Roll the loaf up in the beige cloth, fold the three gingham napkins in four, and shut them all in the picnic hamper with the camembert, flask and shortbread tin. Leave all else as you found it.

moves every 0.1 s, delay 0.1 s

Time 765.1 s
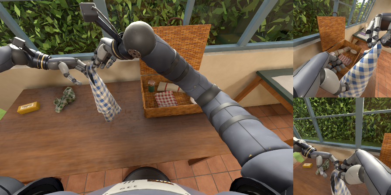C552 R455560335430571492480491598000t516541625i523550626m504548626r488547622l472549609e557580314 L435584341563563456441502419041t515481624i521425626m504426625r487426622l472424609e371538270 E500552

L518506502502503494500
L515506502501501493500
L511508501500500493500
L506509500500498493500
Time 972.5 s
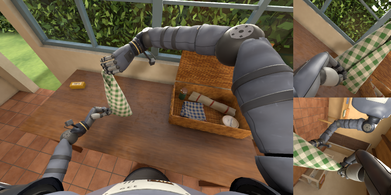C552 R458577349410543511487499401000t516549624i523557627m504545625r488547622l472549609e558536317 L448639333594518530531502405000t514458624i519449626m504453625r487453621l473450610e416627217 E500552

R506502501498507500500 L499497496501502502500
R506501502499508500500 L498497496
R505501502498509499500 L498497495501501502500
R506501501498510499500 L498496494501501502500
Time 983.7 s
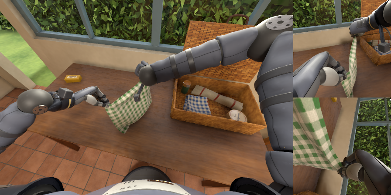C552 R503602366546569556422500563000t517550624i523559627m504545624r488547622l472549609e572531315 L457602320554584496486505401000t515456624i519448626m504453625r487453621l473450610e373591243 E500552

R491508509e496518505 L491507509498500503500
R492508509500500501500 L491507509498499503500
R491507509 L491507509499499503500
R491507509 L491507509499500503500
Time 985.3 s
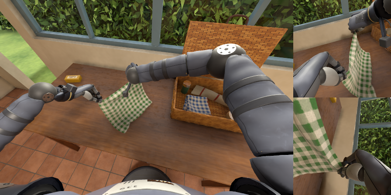C552 R487616382543571556422497563000t517550624i523559627m504545624r488547622l472549609e557548319 L441616335543590495486502401000t515456624i519448626m504453625r487453621l473450610e373591247 E500552

R491508509501500501500 L491507509501500501500
R491507509 L491508509501500502500
R491508508500500502500e492515500 L491507509e501501503
R492508508e495520499 L491507508501500501500e502503501
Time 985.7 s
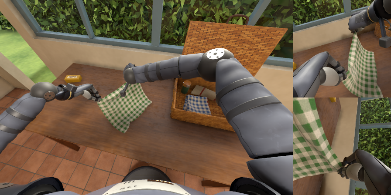C552 R483619386542571556423496563000t517550624i523559627m504545624r488547622l472549609e552551318 L437619339541591496486502401000t515456624i519448626m504453625r487453621l473450610e374591248 E500552

R492509508501500501500e495523499 L492509508501500501500e502503501
R492510508e494524498 L493511507501500502500e502503501
R492511508501499501500e494524497 L492511508
R493511508e494523496 L492511508
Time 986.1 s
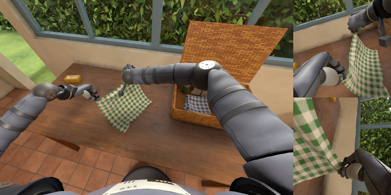C552 R479623389541572557423494563000t517550624i523559627m504545624r488547622l472549609e549560318 L433623342539592497485503401000t515456624i519448626m504453625r487453621l473450610e375593249 E500552

R493511507500500502500e492521496 L493511507501500501500
R492512507e491522494 L493512507501500502500
R492511508501500501500e489522493 L492512507
R492511507501500501500e488519493 L492511507501499502500
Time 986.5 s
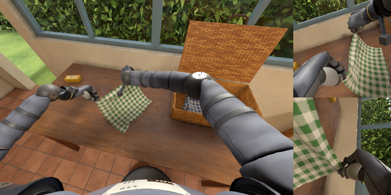C552 R476628393539573556423493563000t517550624i523559627m504545624r488547622l472549609e545569316 L430628346538592498485504401000t514456624i519448626m504453625r487453621l473450610e376594250 E500552

R492511507e487517492 L492511507
R493512507501500501500e486516492 L493511508
R493512507501500502500e486512492 L493510508501500501500
R493511508 L493511507501500502500
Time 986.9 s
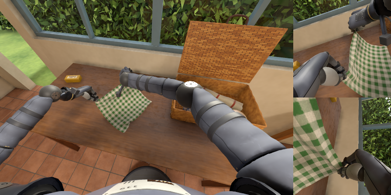C552 R473633396538573557423491563000t517550624i523559627m504545624r488547622l472549609e539577313 L427633349537593499486504401000t515456624i519447626m504453625r487453621l473450610e377596251 E500552

R493511508500499501500 L492512507
R492510506500499501500 L493511507500500501500
R495506504 L495506504
hold
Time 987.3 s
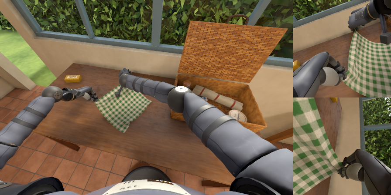C552 R469638399537573557423490562000t517550624i523559627m504545624r488547622l472549609e532580309 L423638352535594499486504401000t514456624i519447626m504453625r487453621l473450610e379598252 E500552

hold
L501499500
hold
hold
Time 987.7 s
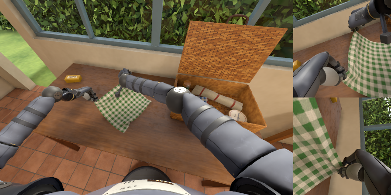C552 R469638399537573557423490562000t517550624i523559627m504545624r488547622l472549609e530580309 L423638352535594499486504401000t515456624i519448626m504453625r487453621l473450610e379598252 E500552

hold
hold
hold
hold
hold
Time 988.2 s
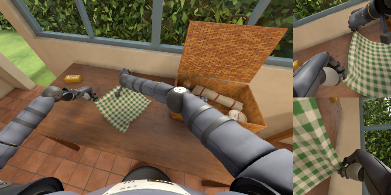C552 R469638399537573557423490562000t517550624i523559627m504545624r488547622l472549609e530580309 L423638352535594499486505401000t515456624i519447626m504453625r487453621l473450610e379598252 E500552

hold
hold
hold
hold
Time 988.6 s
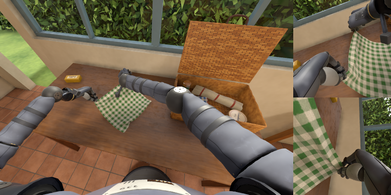C552 R469638399537573557423490562000t517550624i523559627m504545624r488547622l472549609e530580309 L423638352535594499486505401000t515456624i519447626m504453625r487453621l473450610e379598252 E500552

hold
hold
hold
hold
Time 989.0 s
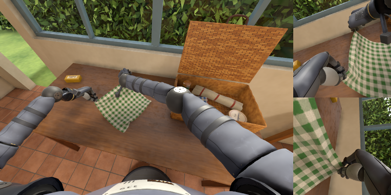C552 R469638399537573557423490562000t517550624i523559627m504545624r488547622l472549609e530580309 L423638352535594499486504401000t515456624i519447626m504453625r487453621l473450610e379598252 E500552

hold
hold
hold
hold
